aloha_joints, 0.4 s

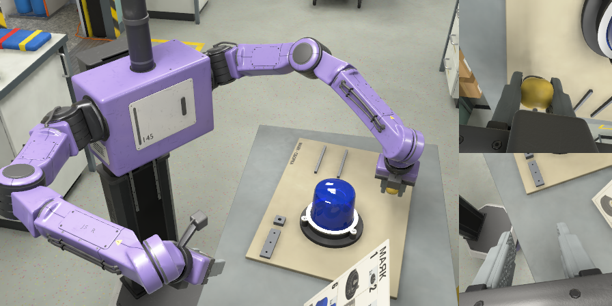R joints 107 45 72 68 114 108 -124, 561 -200 1081, -24 67 -71, 94 34 0, 50. L joints 114 21 33 51 -24 -104 -16, 622 360 981, -17 31 -94, -88 -47 0, 32. Torso joints 752. Base. Camera 1110 -572 1864, -62 50 -61, 64 76 -3
[1.987, 0.364, 0.569, 0.892, -0.415, -1.809, -0.281, 0.34, 1.874, 0.784, 1.253, 1.184, 1.992, 1.880, -2.163, 0.53, 0.752, 0.000, 0.000, 0.000]

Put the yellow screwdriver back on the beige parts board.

[1.913, 0.406, 0.625, 0.909, -0.450, -1.578, -0.376, 0.30, 1.874, 0.783, 1.253, 1.183, 1.992, 1.880, -2.163, 0.53, 0.752, 0.000, 0.000, 0.000]
